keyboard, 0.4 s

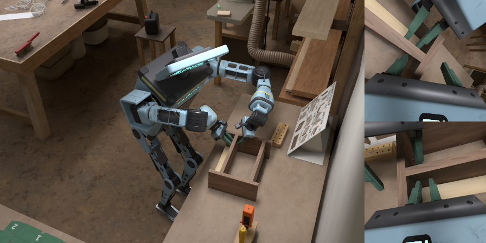R 195 1439 1379, 66 71 -26, -38 1 -92, 20. L 242 1420 1411, -39 86 32, -1 -35 94, 84. Base. Camera 2312, -3 68 73, 100 5 0

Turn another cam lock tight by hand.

R> a7 w2 L> d4 r3 s1 x1
